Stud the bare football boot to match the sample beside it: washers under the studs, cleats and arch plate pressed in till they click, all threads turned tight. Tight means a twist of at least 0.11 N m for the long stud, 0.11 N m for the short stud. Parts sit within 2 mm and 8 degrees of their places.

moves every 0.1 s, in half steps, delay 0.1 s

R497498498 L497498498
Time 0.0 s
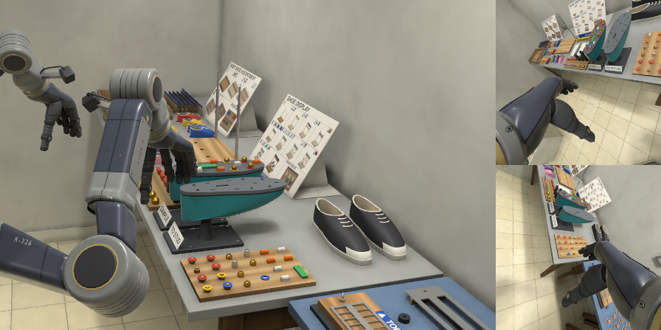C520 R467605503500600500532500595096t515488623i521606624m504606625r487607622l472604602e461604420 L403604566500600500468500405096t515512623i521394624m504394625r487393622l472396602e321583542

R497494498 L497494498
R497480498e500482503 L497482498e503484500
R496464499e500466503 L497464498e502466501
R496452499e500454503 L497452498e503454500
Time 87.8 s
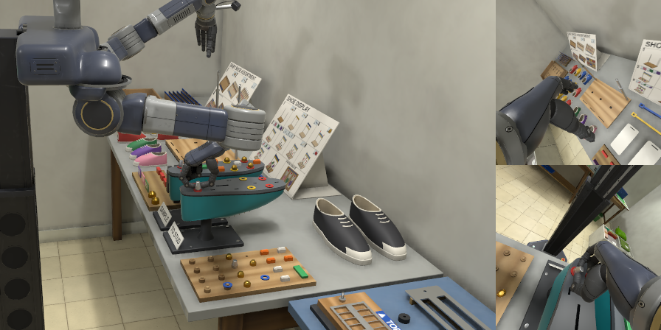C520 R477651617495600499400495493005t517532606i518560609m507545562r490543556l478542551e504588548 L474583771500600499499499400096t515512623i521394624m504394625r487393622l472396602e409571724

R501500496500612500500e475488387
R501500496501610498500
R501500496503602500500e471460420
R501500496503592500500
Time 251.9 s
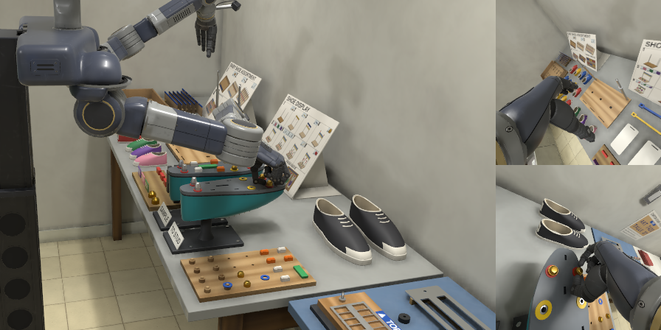C520 R526652630505600499600495498011t516529606i518565608m507544565r490541557l478541552e502597555 L474582771500600499499499400096t515512623i521394624m504394625r487393622l472396602e409571724

R501498498500388500500t501500500m500500506r500500503e490482394
R500498500502402501500m500499505r500500502e489470419
R503498500503420500500m500499504r500500502l500500502e492468450
R503498500502432501500r500500502
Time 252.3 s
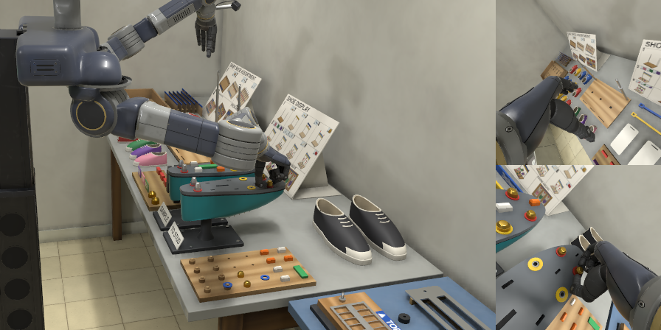C520 R526652630504600502573496568010t517529606i518565608m507543573r490541562l479539556e501592533 L474582771500600499499499400096t515512623i521394624m504394625r487393622l472396602e409571724

R503498500502436501500r500500502l500500502
R503498500502436501500r500500502
R503496500503438500500l501500502
R501496498503438500500
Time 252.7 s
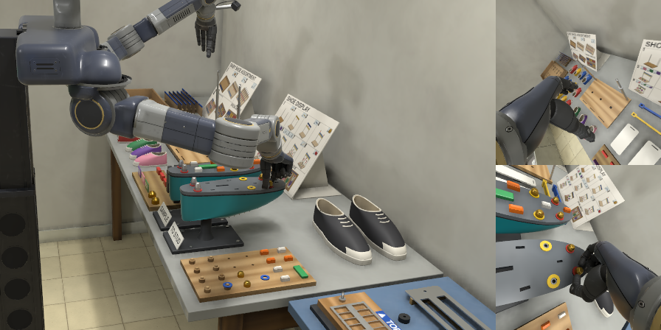C520 R527652631501600504532496595010t517529606i518565608m507543574r490541565l478539558e500589528 L474583771500600499499499400096t515512623i521394624m504394625r487393622l472396602e409571724

R500498500500432500500r500499501e496568529
R499498502500420500500e498578558
R496502499500410500500
R496502499500402500500
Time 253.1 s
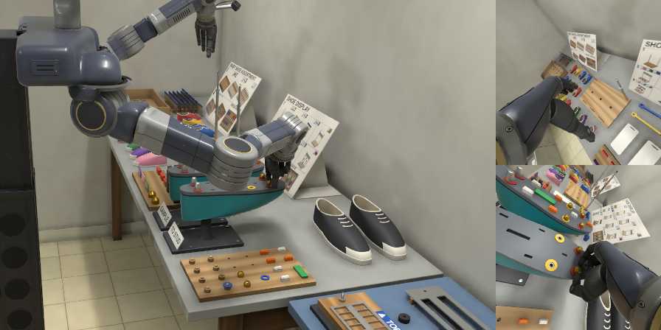C520 R527651631499600505479495598010t517529606i518565608m507543574r490540566l479539560e499602534 L474582771500600499499499400096t515512623i521394624m504394625r487393622l472396602e409571724

R497500500500398500500
R494498501500408500500
R494496501500428500500e500464610
R497496498498456499500
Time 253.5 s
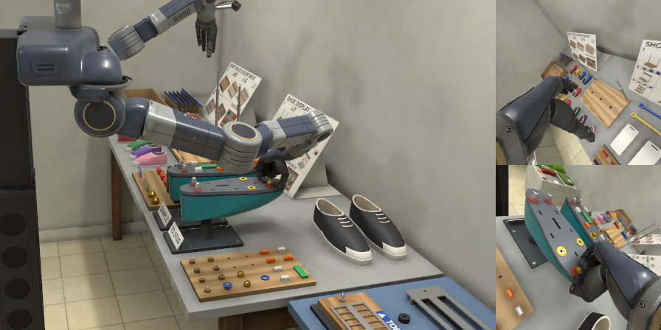C520 R526652632495600504421494561010t517529606i518565608m507543574r490540566l479539560e501600557 L474583771500600499499499400096t515512623i521394624m504394625r487393622l472396602e409571724

hold
hold
hold
hold
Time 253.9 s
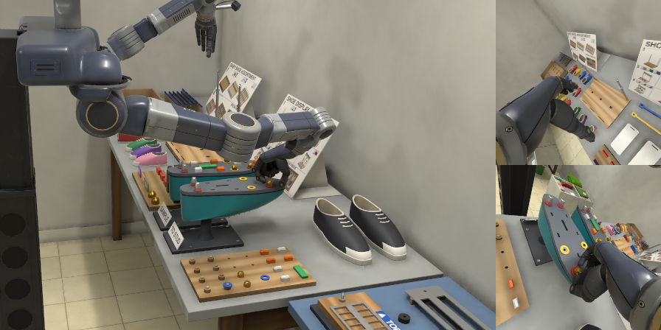C520 R526651631495600502414494551010t517529606i518565608m507543574r490540566l479539560e501597565 L474582771500600499499499400096t515512623i521394624m504394625r487393622l472396602e409571724

hold
Rt500505500i500494500
R498498496501502498500
R498498496501504498500
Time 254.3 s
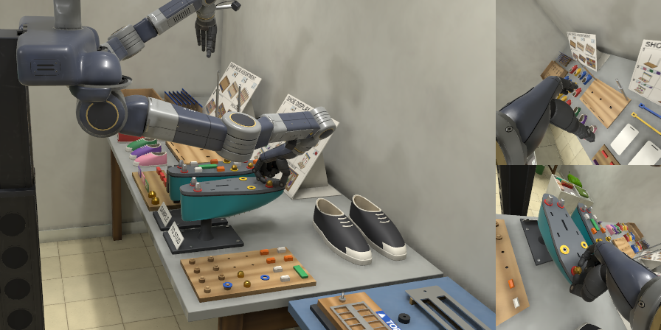C520 R526651632495600502414495551007t517531606i518562608m507543574r490540566l479539560e501597565 L474583771500600499499499400096t515512623i521394624m504394625r487393622l472396602e409571724

R496498495500506500500t500498499i500499499
R497500498500512500500t501501498i501496497r500500499l500500499
R498500496500520500500t501506497i501492496m500500497r500500497l500500497
R499498494500540500500t502509496i502491495l501500497e503508444
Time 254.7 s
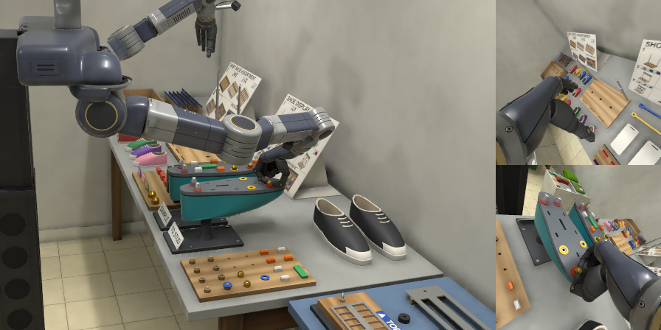C520 R526652632496600502418495557006t517531606i518560607m507543574r490540565l479539559e501598562 L474583771500600499499499400096t515512623i521394624m504394625r487393622l472396602e409571724

R499498494500560500500i501492496m500500497r500500497
R499498494501584498500t502509496i502491496m500500497r500500497l501501497
R499498494503600500500t501509496m500500497e485522391
R497498493503598500500m500500497r500500497
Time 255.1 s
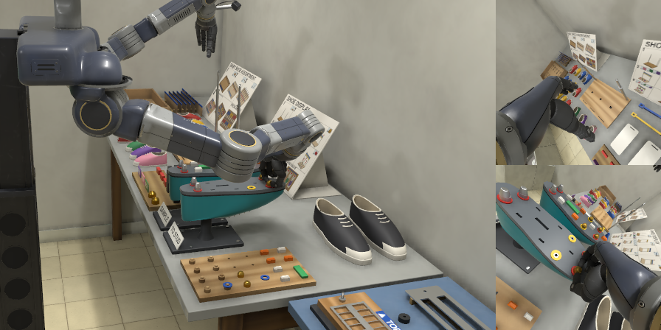C520 R527651631498600504457496590004t518532606i518560608m507543569r490540561l479539555e501601546 L474583771500600499499499400096t515512623i521394624m504394625r487393622l472396602e409571724

R496498495502586501500m500500497r500501497l500500498
R497498498502580501500
R497498498501574498500i501490495m500500497r500501497l500500498
R497500498501570498500
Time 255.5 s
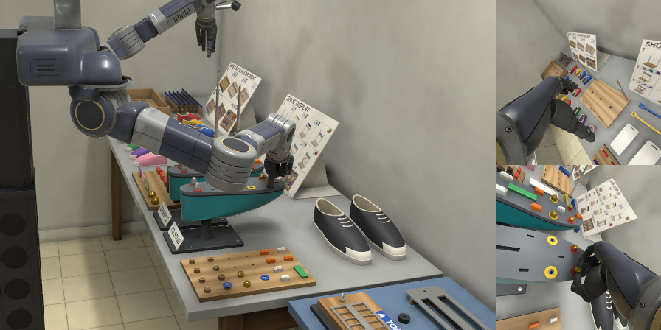C520 R527651631500600505520495598004t517533606i519560608m507543566r490541558l479540553e498601529 L474582771500600499499499400096t515512623i521394624m504394625r487393622l472396602e409571724

R497500498500570500500
R497500498498574499500m500501498r500501499l500501499
R496500499498578499500
R496498499501584498500
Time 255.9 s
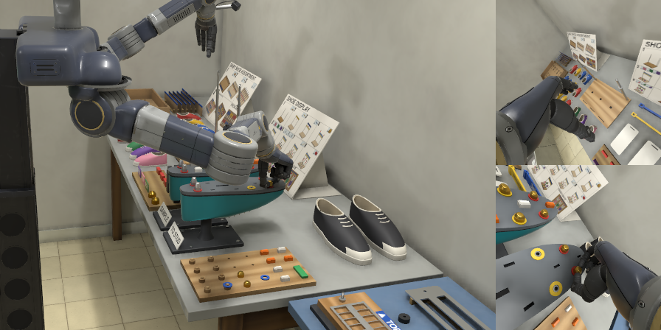C520 R527651630503600503567496574004t517533606i518560608m507544563r490542557l478540552e499597529 L474582771500600499499499400096t515512623i521394624m504394625r487393622l472396602e409571724

R496500499501596498500m500501500r499501499l500501499
R497500500498608499500e512518607
R497498500498614499500
R497498500498614499500e495512627
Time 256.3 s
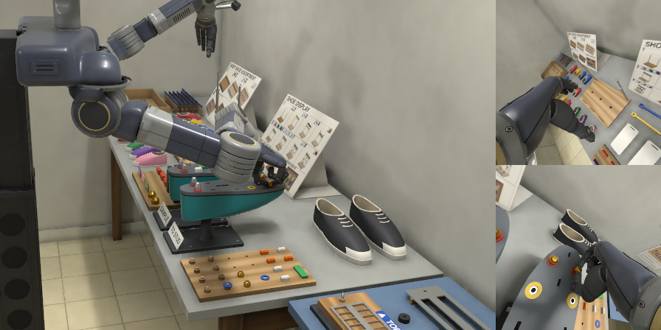C520 R526651630504600501599496510005t517533606i518560608m507545563r490542556l478542551e501602544 L474582771500600500499500400096t515512623i521394624m504394625r487393622l472396602e409571724

R497498500498612499500
R499498502498608499500
R497500500497590500500e480492594
R498500499497568500500e491462567
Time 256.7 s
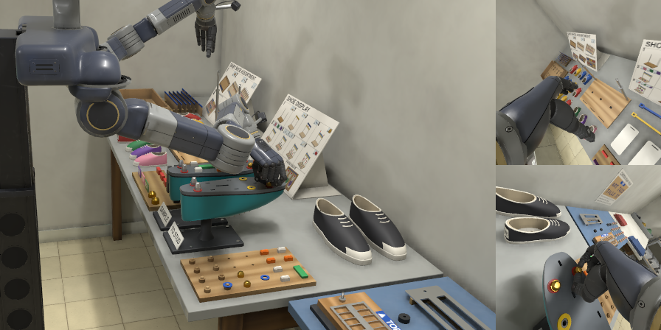C520 R526651630504600497576495435005t516533606i518560608m507545563r489542556l478542551e498605568 L474583771500600499499499400096t515512623i521394624m504394625r487393622l472396602e409571724

R500498500498538499500
hold
R501498498500502500500
hold
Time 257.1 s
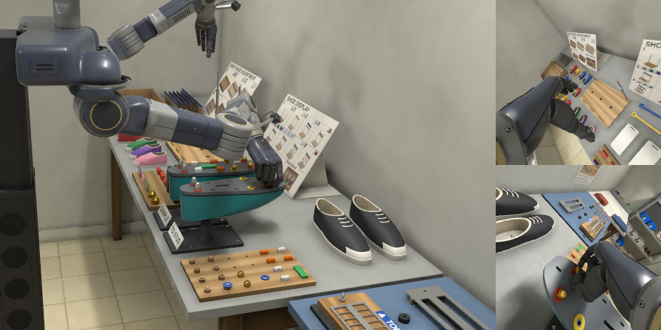C520 R525651630503600496559495419005t516533606i518560608m507545563r489542556l478542551e497601577 L474582771500600499499499400096t515512623i521394624m504394625r487393622l472396602e409571724

Rt502506497i501492496
R501498498500494500500t501502499i501497499
R501498498500484500500t500499500i500501500e506492492
R501498498500462500500t500498500i500502500
R502498497500440500500t500496501i500503500
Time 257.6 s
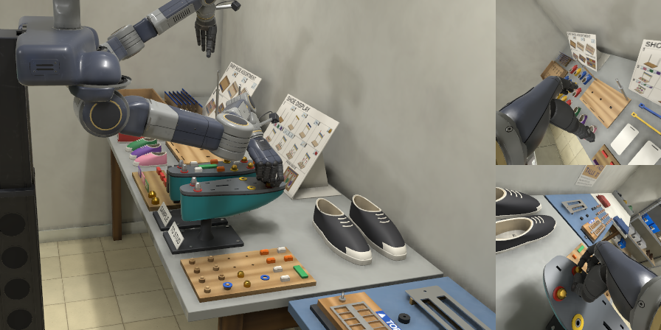C520 R525651630504600496563495422006t516532606i518561609m507545563r489542556l478542551e498600576 L474582771500600499499499400096t515512623i521394624m504394625r487393622l472396602e409571724

R502498497500416500500t500496501e522486425
R502498497500396500500t500497500
R501498496500388500500t500500499i499502499m500499504r500498502l500499501e515478386
R500500497500386500500t501501499m500498507r500498506l501498505
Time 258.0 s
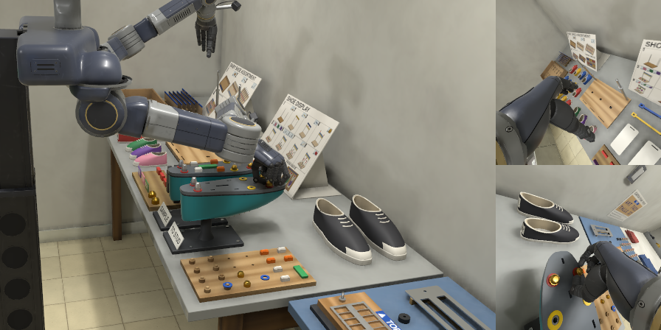C520 R527651630505600499596495472011t516528607i518564609m507545563r489542556l478542551e502598560 L474583771500600499499499400096t515512623i521394624m504394625r487393622l472396602e409571724

R500500497500386500500m500498508r500499505l501499504e495480386
R501498498500390500500m500500506r500500504l501499506
R500498500502406501500t501500500m500501504e491466427
R500498500502424501500r500500502l500499504
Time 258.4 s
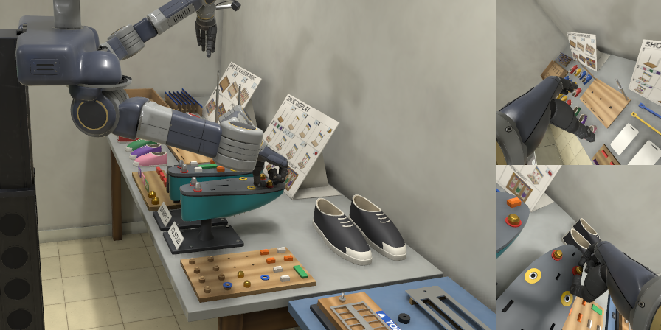C520 R526652630504600501585496553010t517529606i517565608m507543571r490541561l478540555e501593536 L474582771500600499499499400096t515512623i521394624m504394625r487393622l472396602e409571724

R503496500502434501500m500500502r500500502l500500502e494478471
R503496500502436501500
R503498500503438500500r500500502l501500501
R501498498503438500500r500500502
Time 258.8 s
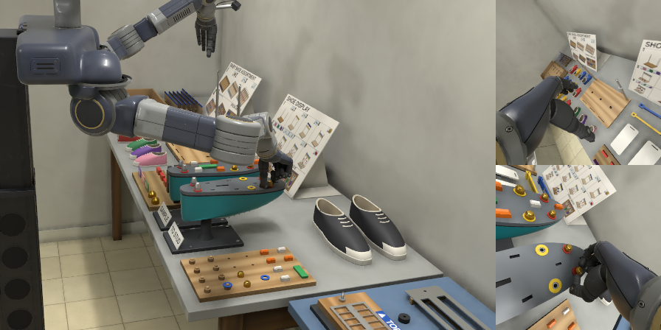C520 R526652630502600503546496589011t517529606i517565608m507544574r490541564l478539559e500588529 L474582771500600499499499400096t515512623i521394624m504394625r487393622l472396602e409571724

R501498498502438501500
R499498502500430500500e495572531
R499498502501418498500e497580559
R496502499500410500500
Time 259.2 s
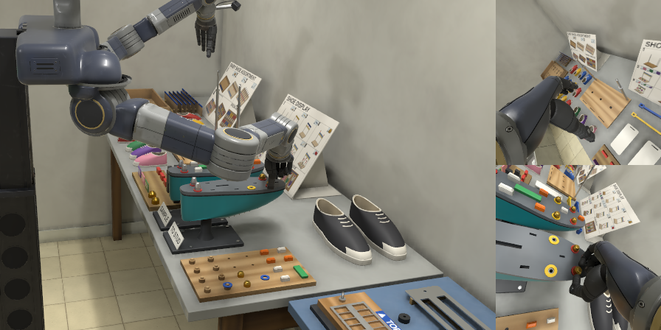C520 R527651631500600505500495600011t517529606i517565608m507543574r490541565l479539560e499598531 L474582771500600500499499400096t515512623i521394624m504394625r487393622l472396602e409571724

R496502499500404500500
R496500499500400500500
R496496499500412500500
R496494499500434500500
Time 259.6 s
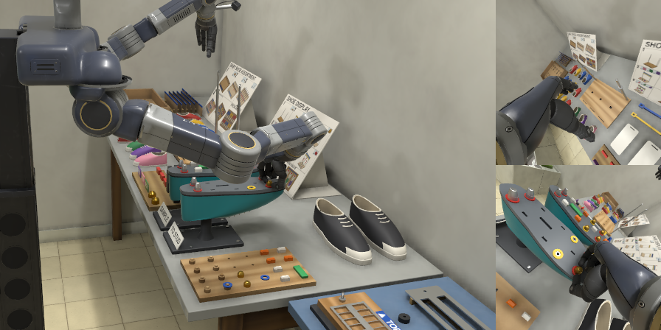C520 R526652631496600504435494576011t517529606i517565608m507543574r490541565l479539560e501602551 L474582771500600499499499400096t515512623i521394624m504394625r487393622l472396602e409571724

R497496498498464499500
R498498496500486497500
hold
hold
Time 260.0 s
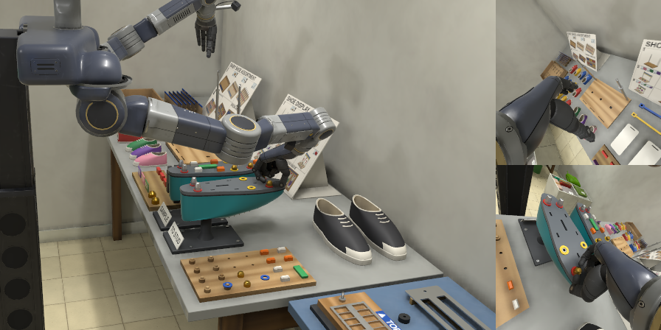C520 R526651632495600503415494552011t517529606i517565608m507543574r490541565l479539560e501598564 L474583771500600499499499400096t515512623i521394624m504394625r487393622l472396602e409571724

hold
hold
R498498499500502500500t500505500i501495500
hold
